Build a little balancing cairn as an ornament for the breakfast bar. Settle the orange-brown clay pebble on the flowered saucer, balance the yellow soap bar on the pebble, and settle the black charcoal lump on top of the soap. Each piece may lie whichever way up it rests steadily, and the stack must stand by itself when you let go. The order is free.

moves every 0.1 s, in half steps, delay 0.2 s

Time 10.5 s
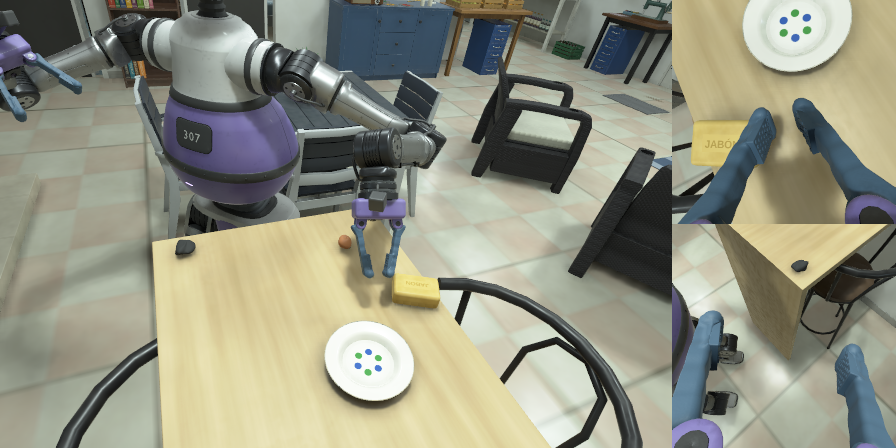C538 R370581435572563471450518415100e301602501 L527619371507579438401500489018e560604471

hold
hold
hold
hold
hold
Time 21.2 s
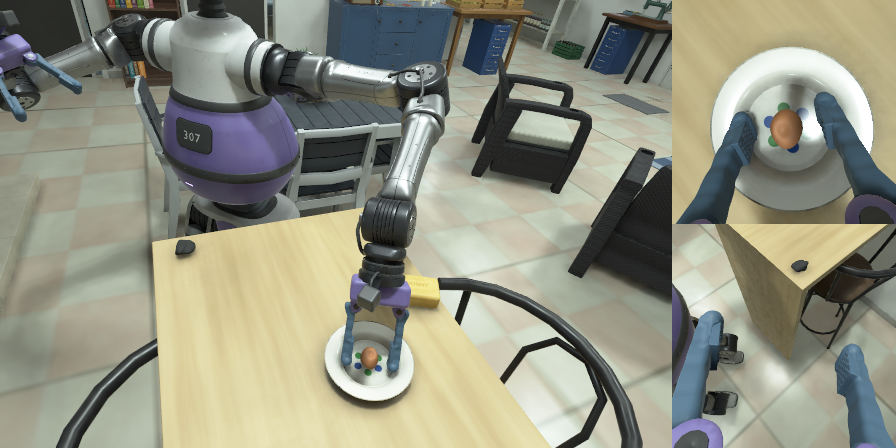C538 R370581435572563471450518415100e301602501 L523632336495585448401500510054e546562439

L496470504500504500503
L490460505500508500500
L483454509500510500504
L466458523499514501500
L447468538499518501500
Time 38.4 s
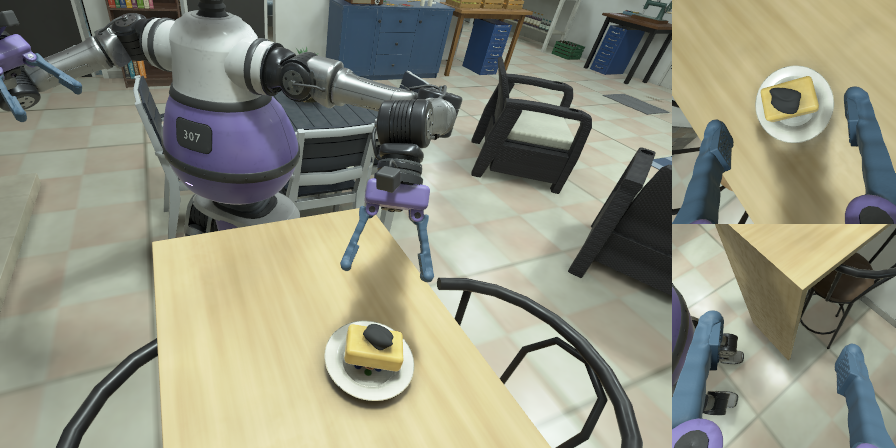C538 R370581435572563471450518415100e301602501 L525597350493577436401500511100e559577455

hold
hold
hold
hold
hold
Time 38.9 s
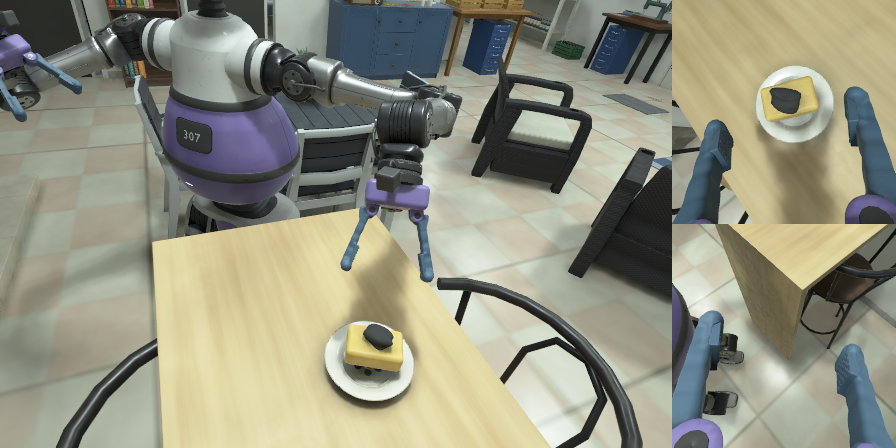C538 R370581435572563471450518415100e301602501 L525597350493577436401500511100e559577455

done
